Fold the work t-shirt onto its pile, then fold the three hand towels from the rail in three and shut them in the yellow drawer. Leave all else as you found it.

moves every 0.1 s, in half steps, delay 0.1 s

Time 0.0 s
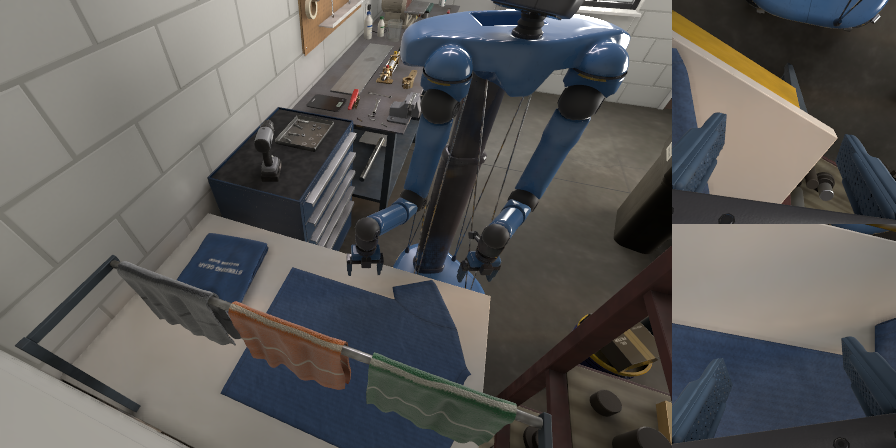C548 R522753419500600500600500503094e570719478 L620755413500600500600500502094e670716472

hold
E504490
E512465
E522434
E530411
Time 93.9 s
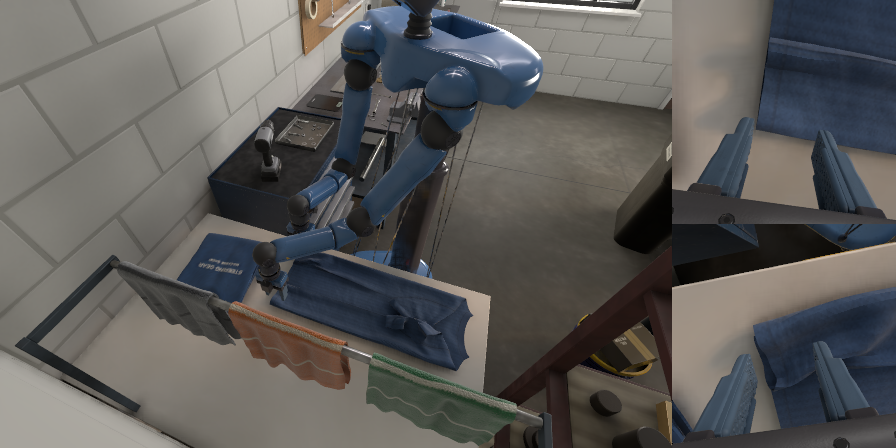C548 R465760453500600500593500464049e505714521 L444759400500600500593500464050e518698430

hold
hold
hold
hold
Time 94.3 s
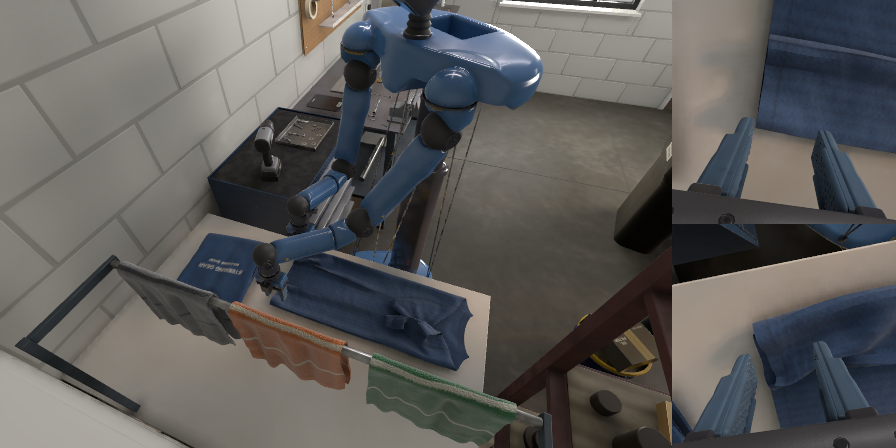C548 R464760452500600500593500465049e505714520 L444760400500600500593500464050e518698430

R502504501 L502504501
R502512501 L500512500
R502522501 L503522499
R503526499 L503522499
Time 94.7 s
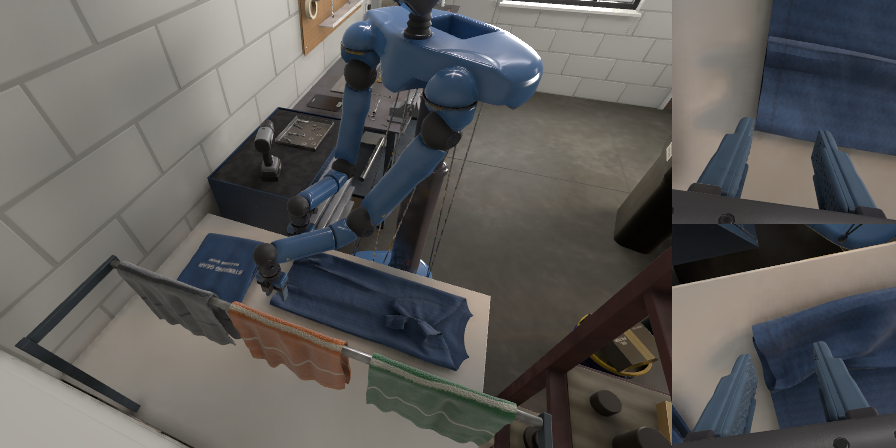C548 R465762453500600500593500465049e505715521 L445761400500600500593500464050e518698430

R504520499 L504518499
R506520502 L504520499
R506520502 L506528500
R504518501 L506532500
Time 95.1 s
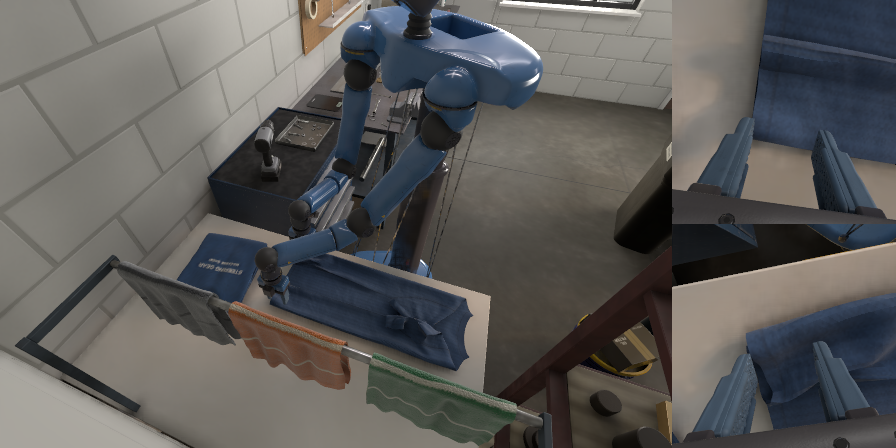C548 R465766453500600500593500465049e505715521 L445766400500600500593500464050e519699430

R503516499 L502524501
R502516501 L500518500
R502512501 L502514501500500500497
L502508501
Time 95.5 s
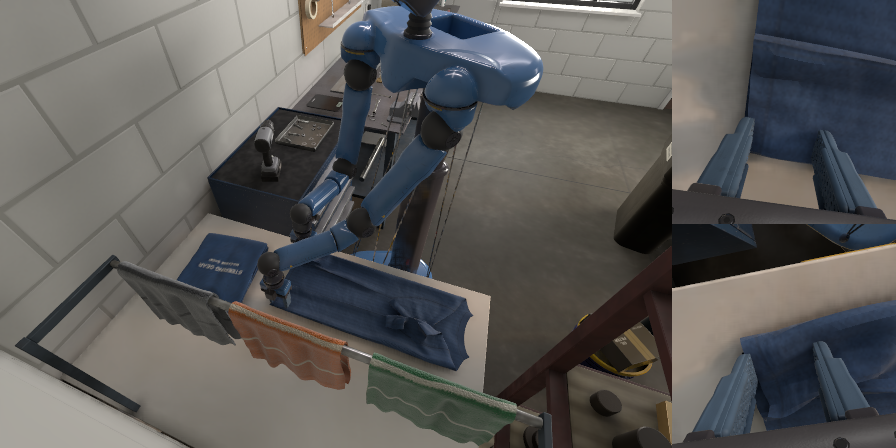C548 R466770453500600500593500465049e506715522 L446772400500600500593500464050e519698430

R500502500 L502508501
L502508501500500500509
R500502500
R500504500
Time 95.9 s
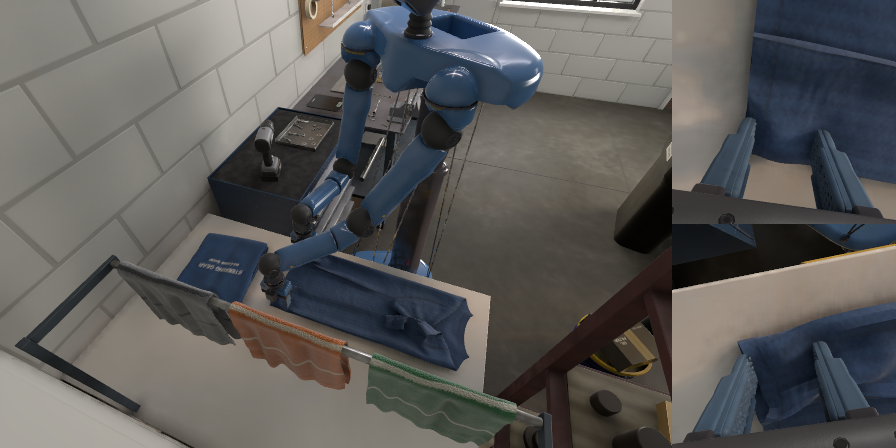C548 R466771453500600500593500465049e506715522 L446772400500600500593500464048e518698430

hold
R498504499 L502508501
hold
hold
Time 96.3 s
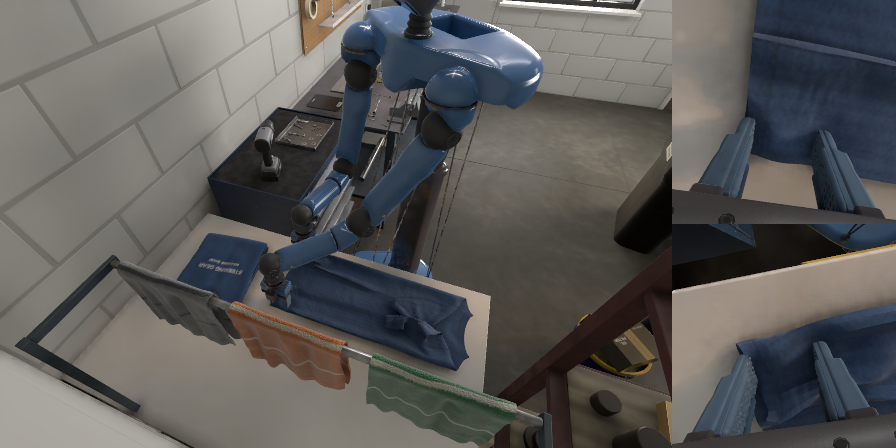C548 R466772453500600500594500465049e506715522 L446772400500600500593500464049e518698430

hold
R500502500
R500506500
R500508500
hold
R500508500
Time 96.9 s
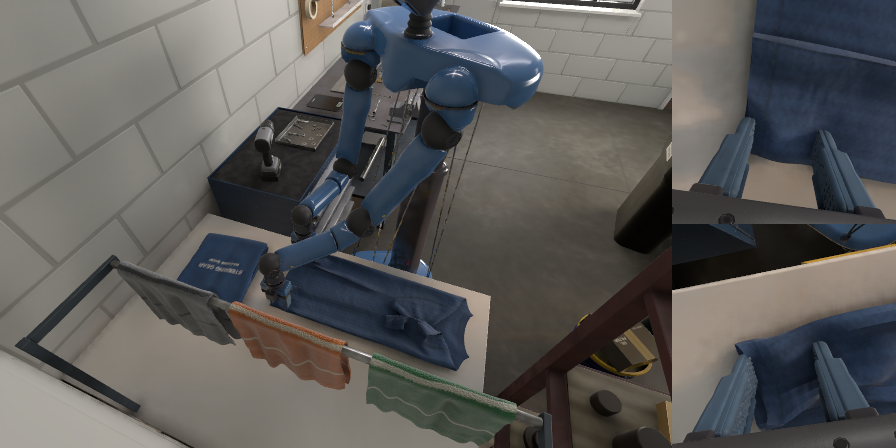C548 R466772453500600500593500465049e506715522 L446772400500600500593500464049e518698430

hold
R500506500
hold
R500506500501500498495 L503508499500500500495
R503506499 L504508499
R505506497500500500490 L507508498501500498490
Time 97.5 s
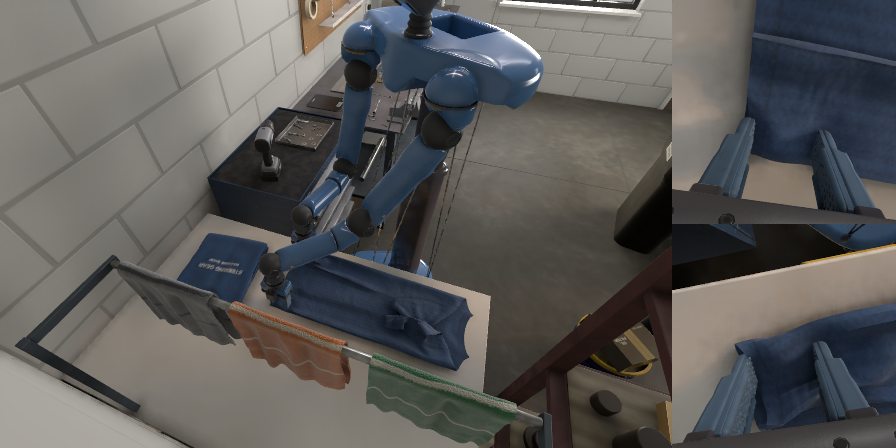C548 R466772453500600500593500464049e506715522 L446772400499600499593501464049e519699430

R505506497 L507508498
R505506497501500498490 L507508498500500500490
R505506497501500498493 L509508497
R507506498499500497490 L509508497501500498494
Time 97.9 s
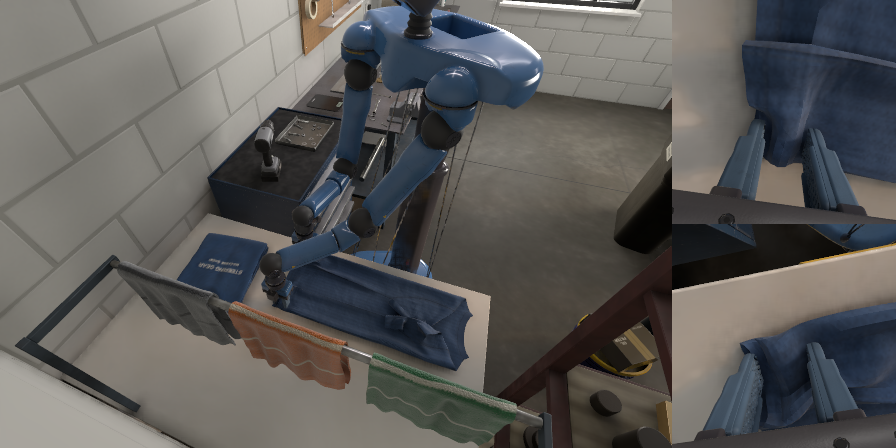C548 R467772452499600500593501464039e506715522 L447772399499600499593501464033e520699430

R507506498499500497490
R507508498500500500490 L507510498501500498494
R507508498 L509510497
R507508498501500498494 L509510497502500501494
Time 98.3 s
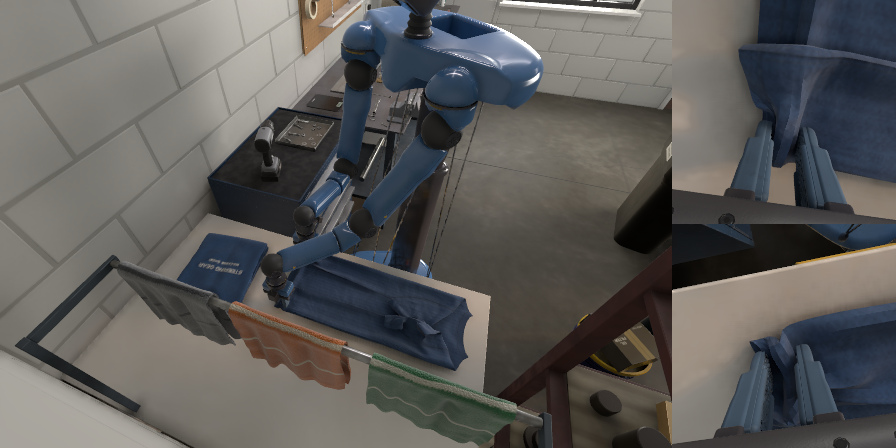C548 R469772452499600500593501464022e507715522 L448772399500600499593500464022e521700430

R505506497 L509510497
R505506497501500498493 L509508499501500498493
R507506498 L509508499
R507508498500498500495 L507510498501500498495
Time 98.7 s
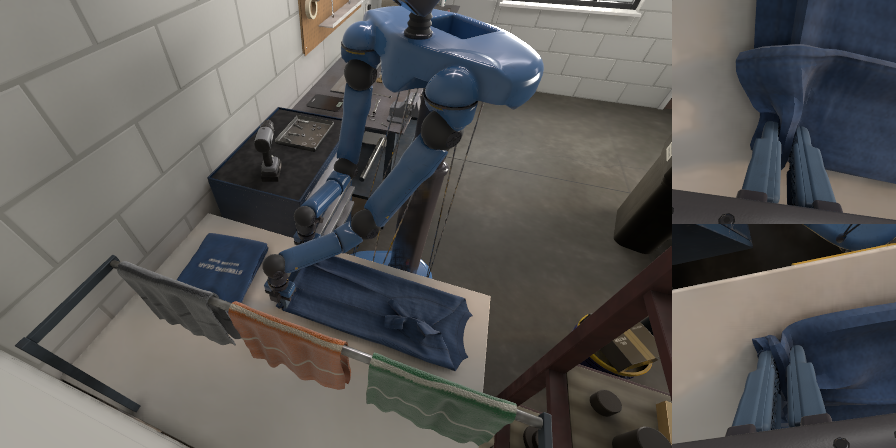C548 R469772451500600500593500464012e507715522 L449772398499600500593501465012e522701430

R507506498 L509510499
R507506498501500498500 L509508499501500498495
R505506497 L509508497501500498495
R505506497
